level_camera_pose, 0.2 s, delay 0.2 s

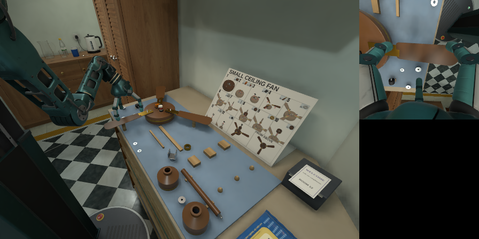R -275 455 719, 5 99 -10, -98 3 -18, 124, tips 0 -70 153, 61 35 153, -61 35 153. Base. Camera 566, -1 58 81, 100 2 0
R431614430505599490402503482124t500500500i500500500m500500500 B500500500

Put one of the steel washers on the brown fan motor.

R424615444506600494404504471097t500510500i485491500m515491500
